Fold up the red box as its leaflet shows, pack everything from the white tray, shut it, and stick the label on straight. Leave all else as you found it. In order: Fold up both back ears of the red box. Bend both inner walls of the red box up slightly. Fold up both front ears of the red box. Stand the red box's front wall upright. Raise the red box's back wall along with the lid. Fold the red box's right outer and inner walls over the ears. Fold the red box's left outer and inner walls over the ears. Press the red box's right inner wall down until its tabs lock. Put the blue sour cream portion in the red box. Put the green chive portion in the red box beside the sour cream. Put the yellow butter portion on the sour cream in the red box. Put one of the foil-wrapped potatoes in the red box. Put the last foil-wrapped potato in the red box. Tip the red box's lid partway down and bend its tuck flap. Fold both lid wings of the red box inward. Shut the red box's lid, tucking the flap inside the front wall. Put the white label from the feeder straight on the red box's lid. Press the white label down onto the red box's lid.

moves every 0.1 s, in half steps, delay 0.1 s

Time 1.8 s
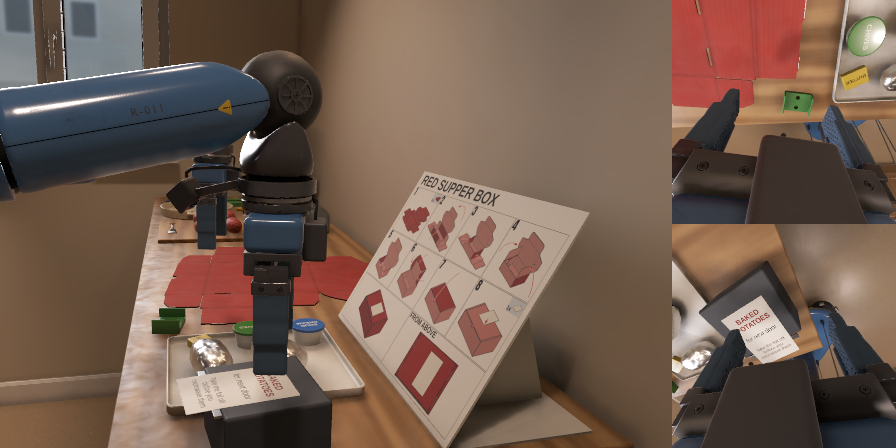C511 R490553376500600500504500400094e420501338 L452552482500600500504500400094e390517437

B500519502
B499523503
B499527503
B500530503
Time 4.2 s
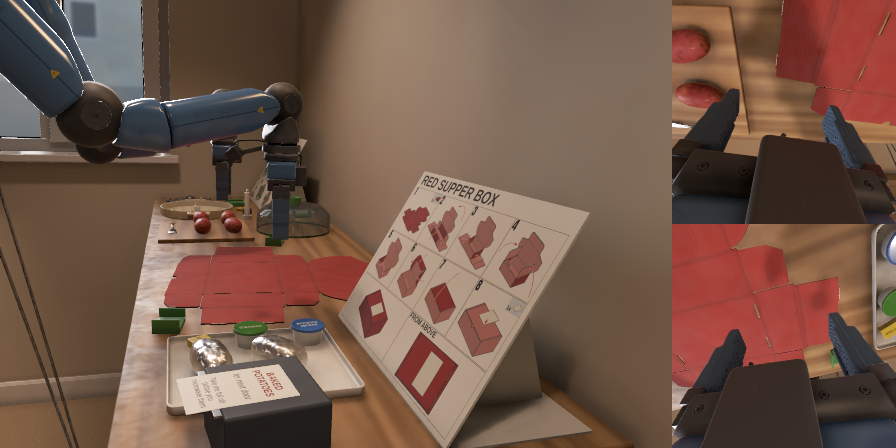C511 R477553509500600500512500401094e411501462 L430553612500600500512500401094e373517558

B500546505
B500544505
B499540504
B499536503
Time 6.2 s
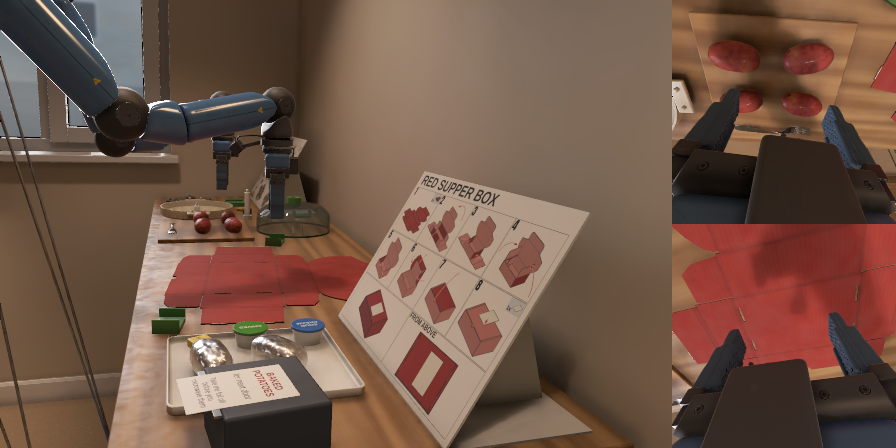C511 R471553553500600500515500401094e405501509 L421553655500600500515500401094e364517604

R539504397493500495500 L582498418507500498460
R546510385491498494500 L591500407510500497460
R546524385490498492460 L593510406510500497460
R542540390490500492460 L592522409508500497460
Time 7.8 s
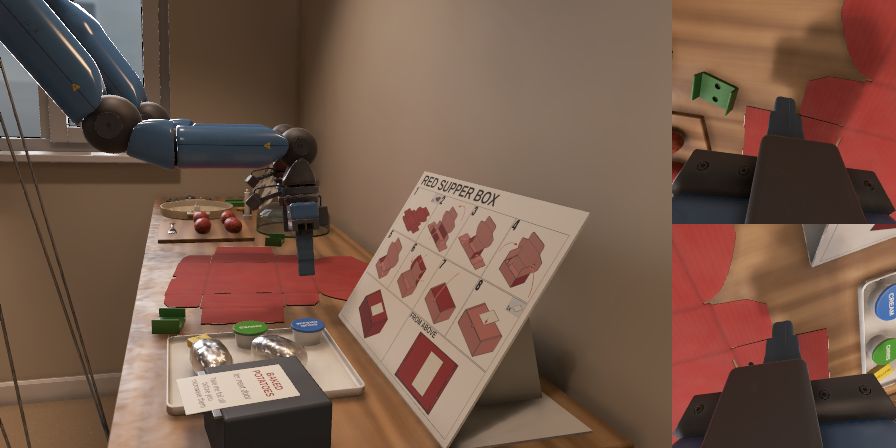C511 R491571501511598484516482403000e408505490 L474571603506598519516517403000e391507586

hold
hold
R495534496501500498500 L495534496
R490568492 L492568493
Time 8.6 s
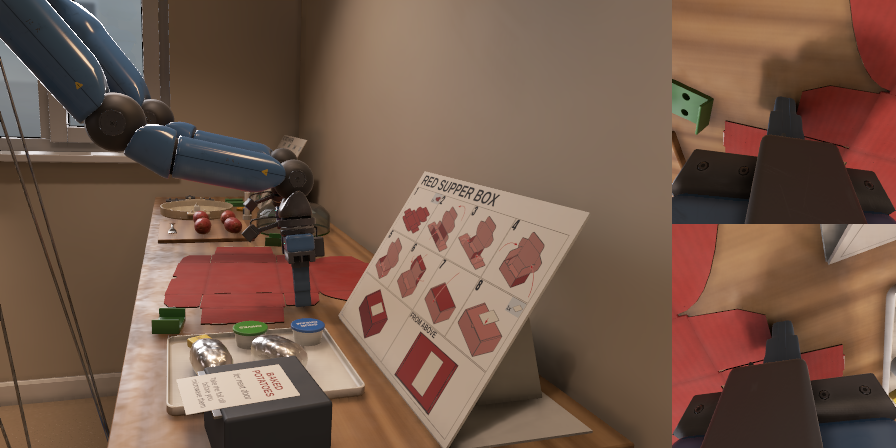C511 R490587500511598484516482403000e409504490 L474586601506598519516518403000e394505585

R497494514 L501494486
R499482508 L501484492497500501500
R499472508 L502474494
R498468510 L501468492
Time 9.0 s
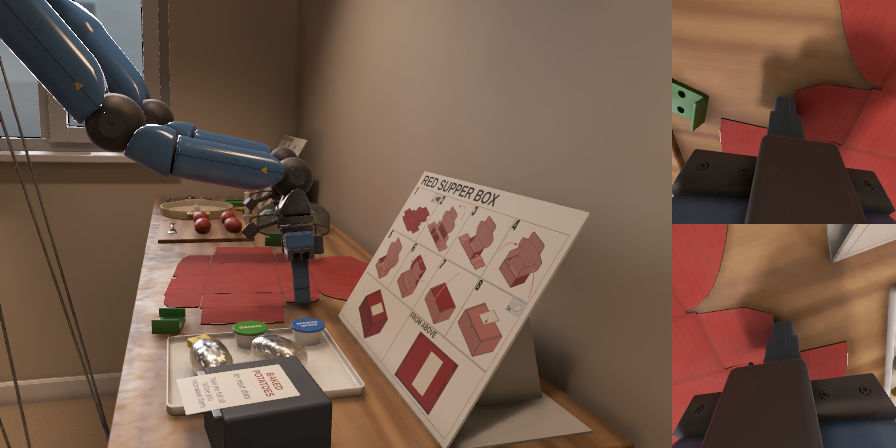C511 R489584502512598484516482403000e409504490 L474584599505598518516517403000e394505585

R498466516 L502464484
R496466520 L504464480
R496468522510500502500 L504468478492502499500
R497478518518500503500 L503478482482502497500
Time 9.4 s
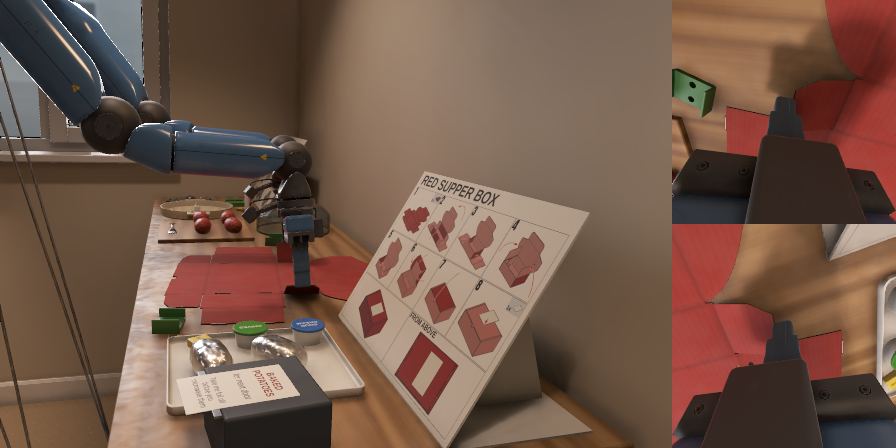C511 R489577504512598484516483403000e407506491 L474577597506598518516517403000e392506584

R502498494526500504500 L500498506474500496500
R505516470535500505500 L495518530467498496500
R506534468536500506500 L496534533464500494500
R502546484536500506500 L497544518464500492500
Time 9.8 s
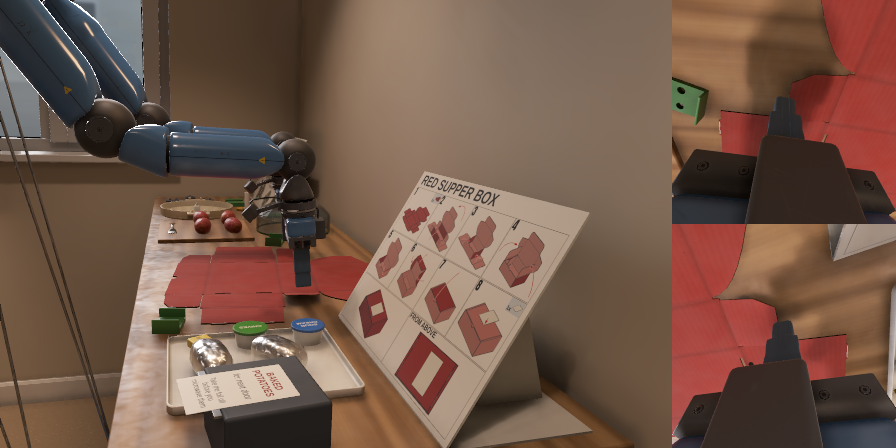C511 R490578502508599506516505401000e407507486 L474578599509600497516495401000e391507588

R498540506536500506500 L500540494464500492500
R496524522535500505500 L503526475464500494500
R495498528535500505500 L505496472464500494500
R496472531537500504500 L503472471465500495500
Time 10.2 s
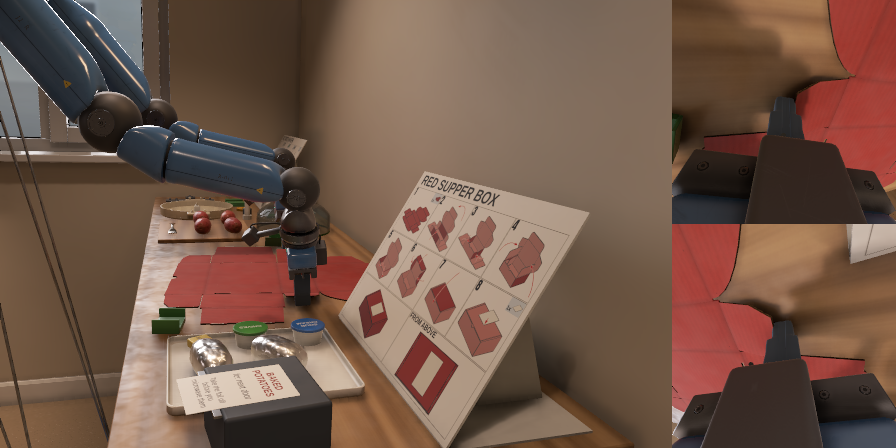C511 R489585503504595532515531406000e411504480 L474585598513594470515468406000e393504596

R493464538533500504500 L505466461467500496500
R491470544526500504500 L507470455474500496500
R495472541508500501500 L507472462492500499500
R495476539490500498500 L507476462510500502500
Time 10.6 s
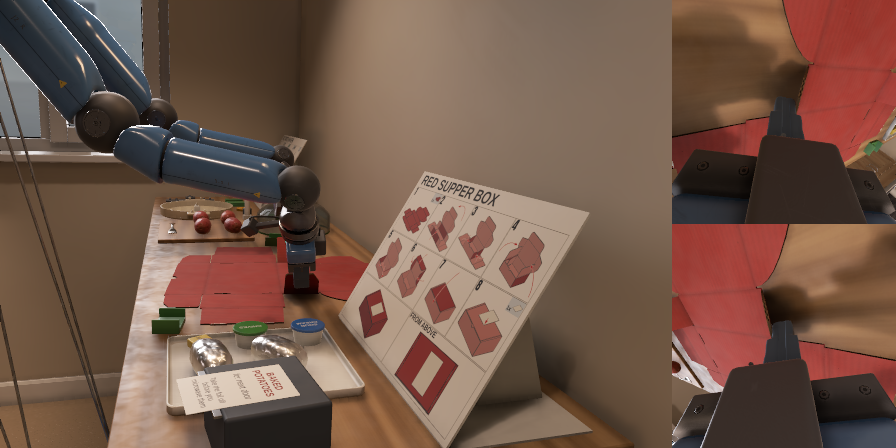C511 R488578511501586552514551415000e411504477 L475578590517586451514449415000e392504598

R493482540480500496500 L506482457521500502500
R489488543477500497500 L505488455523500503500
R490498546482500497500 L505498455518500503500
R493506545488500497500 L506508457512500503500
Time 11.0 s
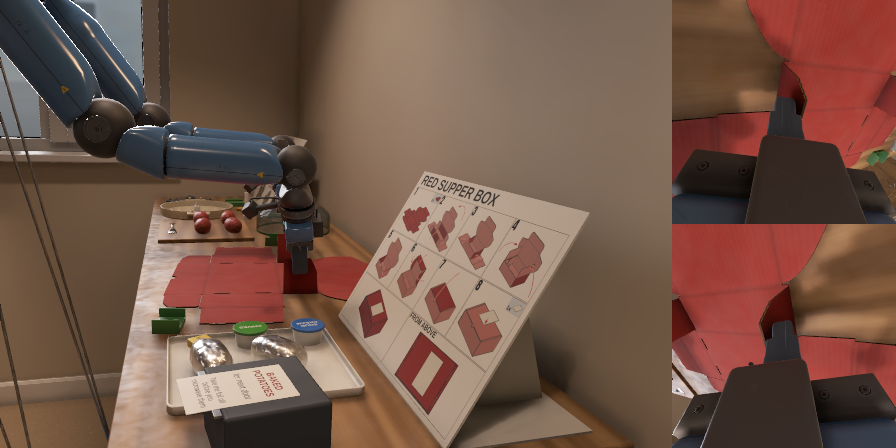C511 R486574520503592539515538409000e407507483 L477574581515592464515462409000e390507591

R495516541 L507516460
R496522537 L506522464
R495528530 L504528469
R497530525 L503532475500500500500
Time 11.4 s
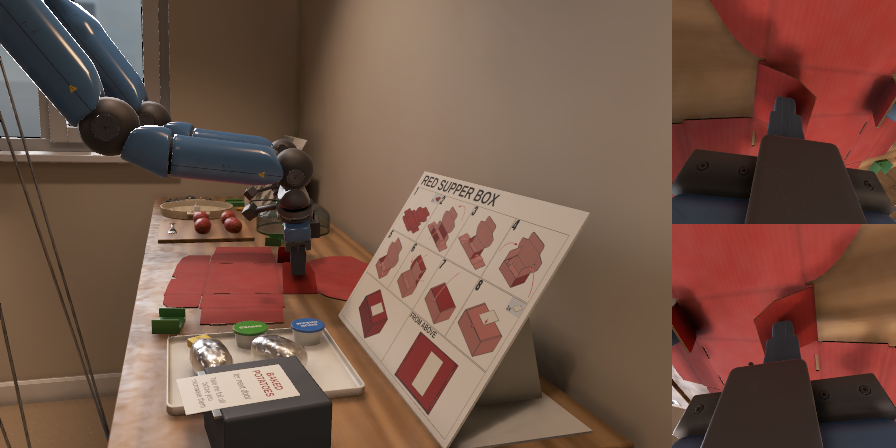C511 R485579529504594535515534407000e407506488 L478579572514594467515466407000e392506586

R497532518 L503532482
R497530512 L503528488
R498518506 L500518496
hold
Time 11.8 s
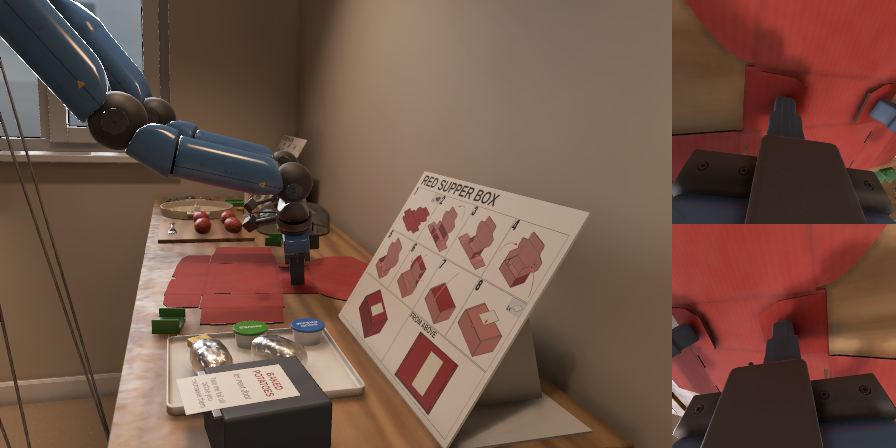C511 R485585532504593535515534407000e410504491 L479585569514594468515466407000e395504585

hold
R500484496 L498484506
R501458486499500502500 L499458514
R505438472496500500500 L498438527504500500500
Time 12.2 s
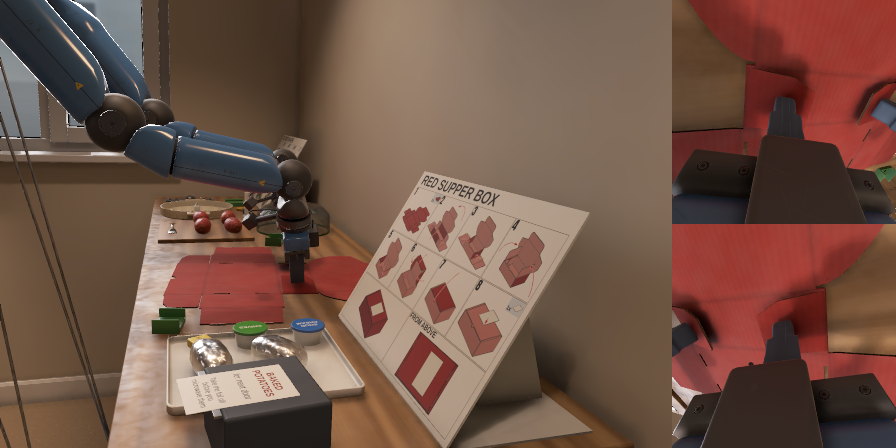C511 R485582531504594535515534407000e409504490 L479582570514594468515466407000e394505585

R504432463492500499500 L492432536508500501500
R502434456488500497500 L489432543512500503500
R502442447484500498500 L486442551516500504500
R485464423478500502500 L464464570520500508500
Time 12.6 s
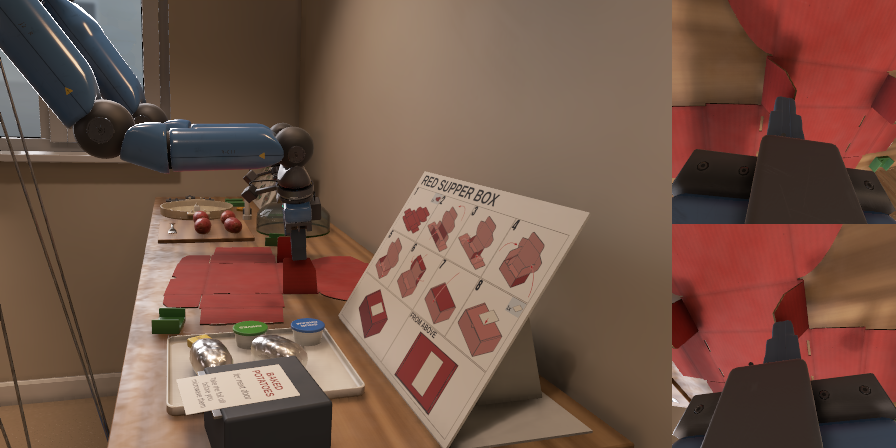C511 R486568523505596528516527405000e405507488 L477567578513596475515473405000e390507586

R467486399474498505500 L436486586523502513500
R453500385471498508500 L417500594524502516500
R447506378469498507500 L412506598526502515500
R446524382469500503500 L413524595530502512500
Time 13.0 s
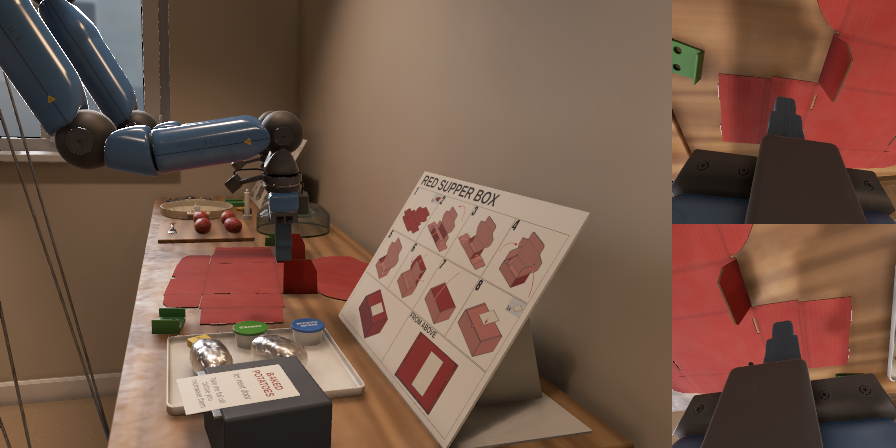C511 R478565500501600509516508402000e400511483 L463565597504600491516491402000e383512589

R447544391468500498500 L416544587533500509500
R453550406471500497500 L427550574529500507500
R463542425475500497500 L444542560524500505500
R480524458486500499500 L469524535
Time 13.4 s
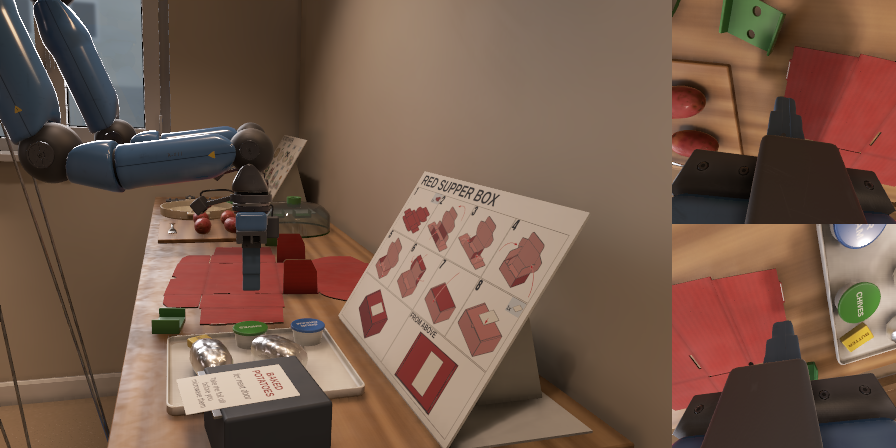C511 R467574478503599487516487402000e388517478 L446573615498599513515513402000e370517589

R494508487 L489508513
L497502501502500501500
hold
R498504499 L500504500
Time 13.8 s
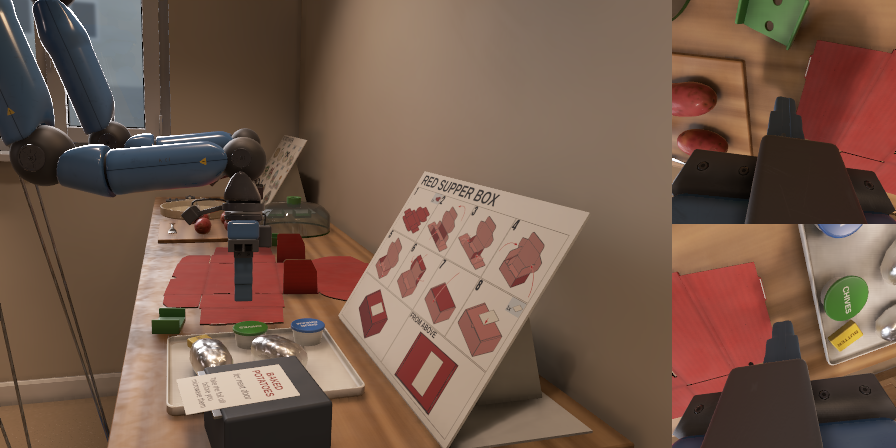C511 R466576474503599483516483403000e384518478 L443576618497599517515517403000e367518589

R497526497 L498526499
R497550497 L497548497
R499552497 L497552497
R502542501 L500542496
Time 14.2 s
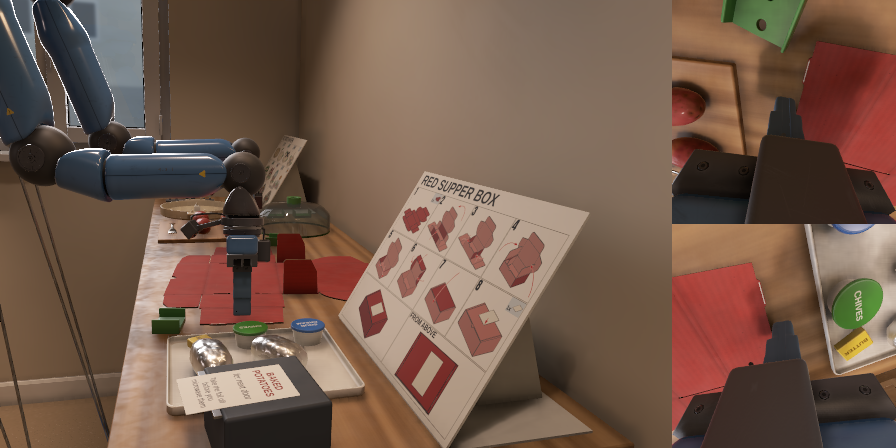C511 R465583474503599483516483403000e384518478 L443583617497599517515517403000e367518589

R499522508 L501522492
R497504512 L503504488
R498494510 L502494490
R500484506 L500486494
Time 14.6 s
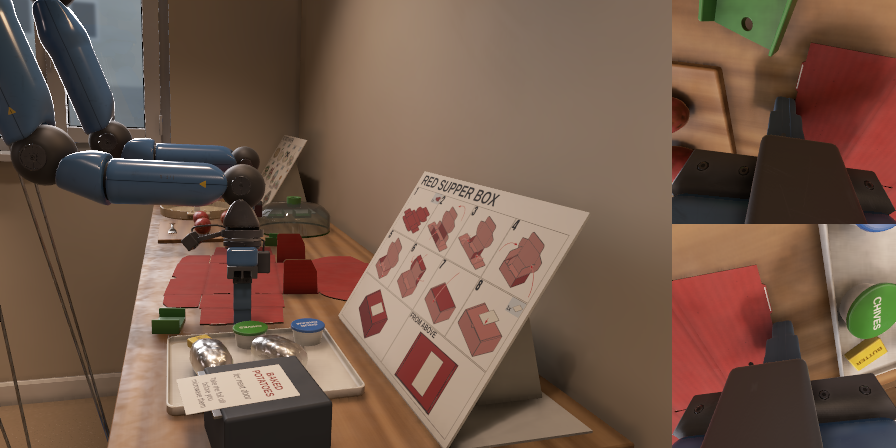C511 R465587475503598483516483403000e385518478 L443587616497598517516517403000e367518588

R500474506 L500476494
R499468508 L501468492
R497464514 L501464486
R495462517 L503462482
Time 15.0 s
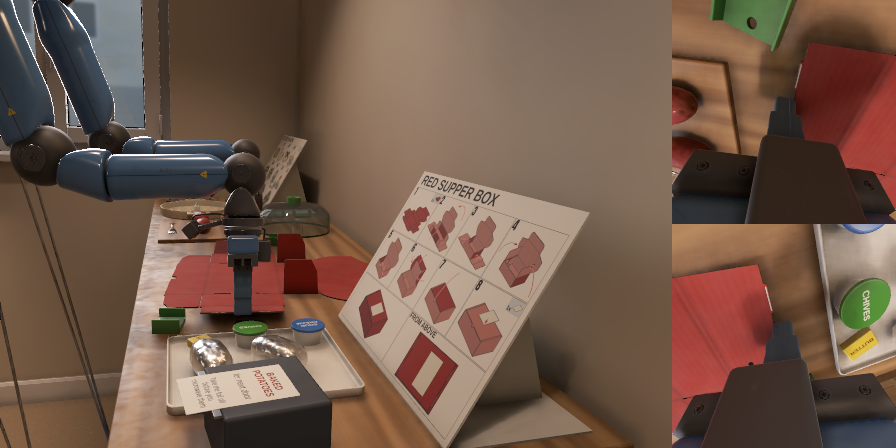C511 R465581476503598483516482403000e384518478 L443581615497598518516518403000e367519588

R495464524 L503462475
R495466530 L505464470
R496472533 L504472467
R496478531 L506478468
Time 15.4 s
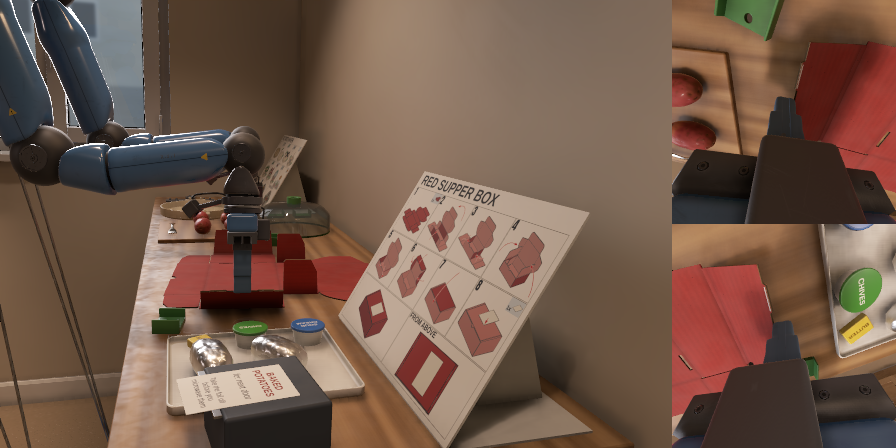C511 R464573481503598482516482403000e384518479 L444573610497598518516518403000e367519587

R496482531 L505482470
R497488525 L504488474
R500498500506500500500 L500498500494500500500
R505508472508500501500 L495508528490500498500
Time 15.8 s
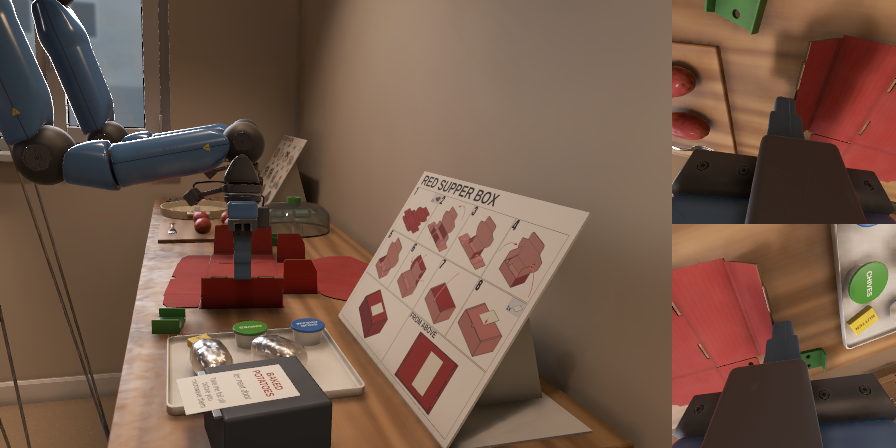C511 R464569486503599483516483403000e384518481 L444569606497598517516517403000e367519585

R508514458510500502500 L494514543490500498500
R500516457510500502500 L486516540492500499500
R456508476503500499500 L453508509498500499500
R411500503496500499500 L416500469503500499500
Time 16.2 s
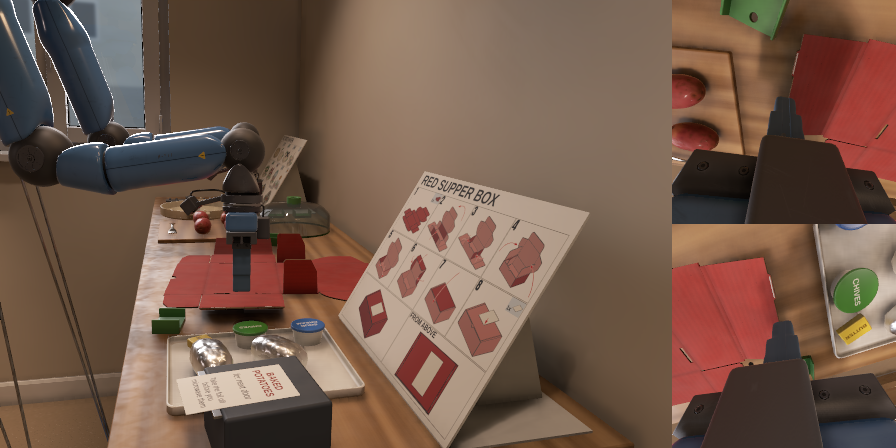C511 R463573477502599490516489402000e384519478 L442573614498599511516511402000e366519588

R393500526494500498500 L403500440506500500500
R395506542494500500500 L413506427508500501500
R414512554494500500500 L436514423506500502500
R441518556494500500500 L462518429504500501500
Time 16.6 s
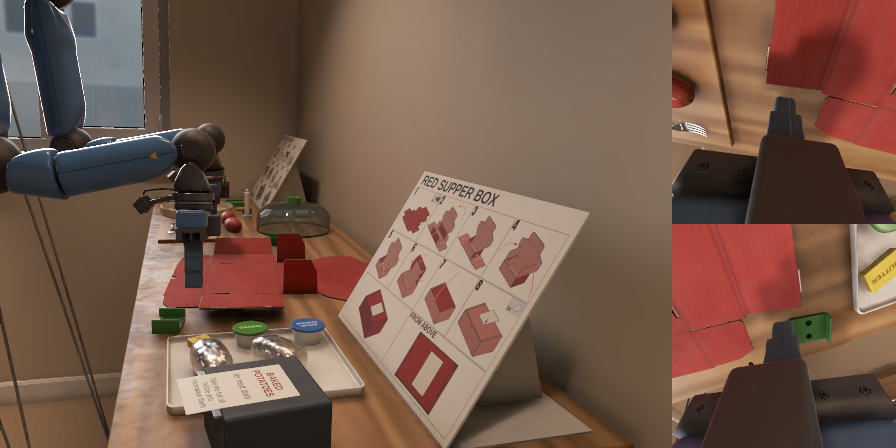C511 R441573484503599485516485402000e364523477 L422574600498599515516516403000e347523583

R473514536 L485512457
R495506513
L501502498499500502500
hold
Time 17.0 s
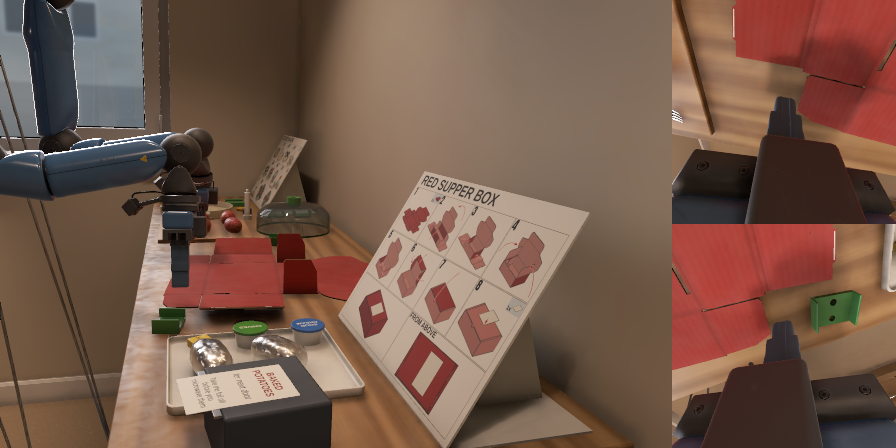C511 R435576490503598483516483403000e357523476 L419576592497599517516517403000e340523582

hold
hold
L500498500
hold
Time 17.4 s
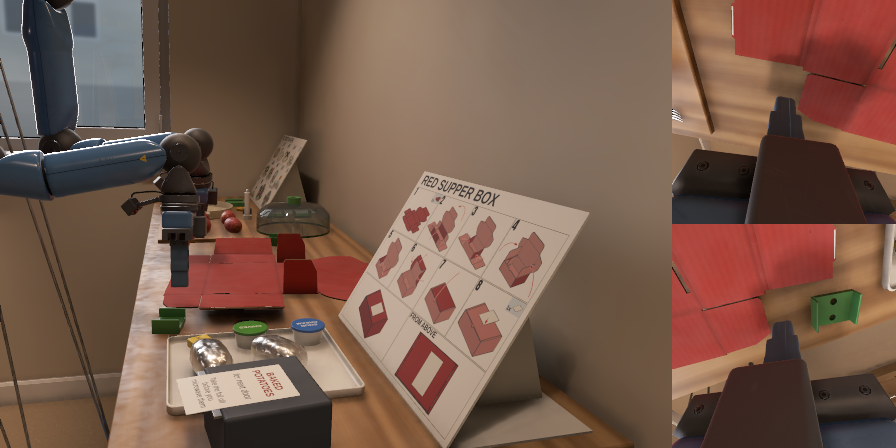C511 R435576490503599483516483403000e357523476 L419576592497599517516517403000e341523582

R500498500
hold
hold
hold
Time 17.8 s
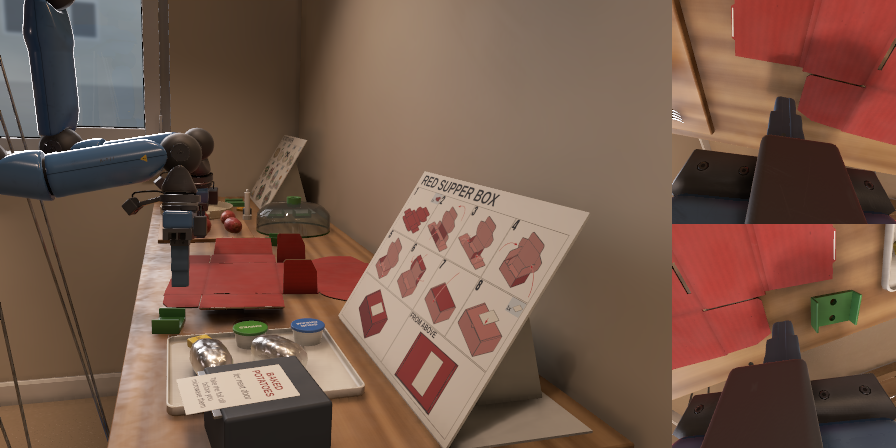C511 R435575490503599483516483403000e357523476 L419576592497599517515517403000e341523582

R500528500 L499526497
R500554500 L501552498
R499554502 L501554498
R500540504 L501542498
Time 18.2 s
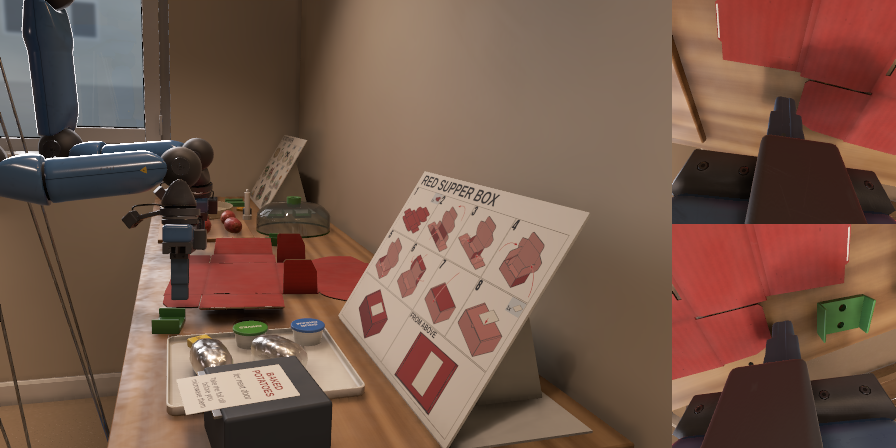C511 R435583490503599483516483403000e357523476 L419583592497599517516517403000e341523582

R499522508 L501522492
R497504514 L501504486
R497492514 L501492487
R500480506 L500480494
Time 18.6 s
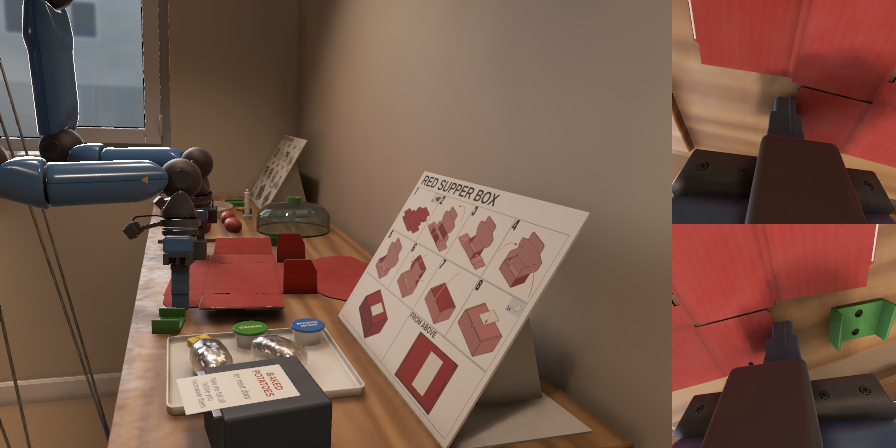C511 R434587492503598483516482403000e358523476 L419587590497598517516518403000e341523582

R502470507 L503472493
R500466511 L503468488
R498466516 L502464484
R497466518 L503464482
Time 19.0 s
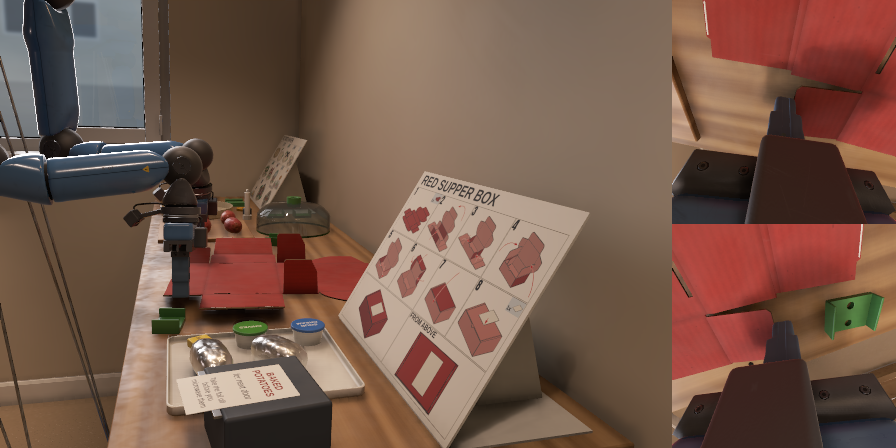C511 R434580493503598482516482403000e357523476 L419581589497598518516518403000e341523582

R498468521510500502500 L504470478490500498500
R499476519518500503500 L505478483482500497500
R502496494526500504500 L500496506474500496500
R506516468535500505500 L496514531465500495500
